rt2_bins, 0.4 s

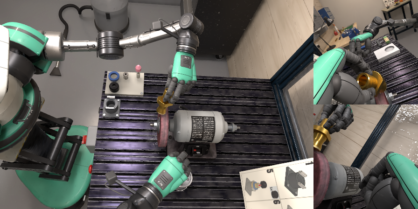R 649 -54 229, 32 63 -71, 42 58 70, 0, tips 21 44 80, 18 48 125, 6 44 75, -10 40 66, -22 39 60. L 586 112 284, -18 -42 -89, -22 90 -38, 22, tips 15 -27 124, 24 -64 126, 6 -65 125, -10 -43 55, -22 -42 50. Base. Camera 570 -249 893, -2 47 -88, 98 19 8

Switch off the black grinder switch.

0 128 128 128 128 128 128 255 128 128 128 128 128 128 128 128 128 128 128 128 128 128 128 128 128 128 124 121 131 238 128 128 128 128 128 128 128 128 128 128 128 128 128 128 128 128 128 128
